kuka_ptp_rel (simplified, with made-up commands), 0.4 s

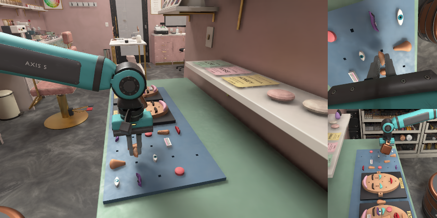R joints -7 10 96 0 73 -91, 748 86 56, 0 0 -100, -99 -14 0, 13. Camera 802 -376 418, 7 90 -43, 100 -8 -1

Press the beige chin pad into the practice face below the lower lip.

PTP_REL {A1 -7.00, A2 -0.80, A3 -2.32, A4 -0.02, A5 3.13, A6 7.01}
GRIP(0.3)
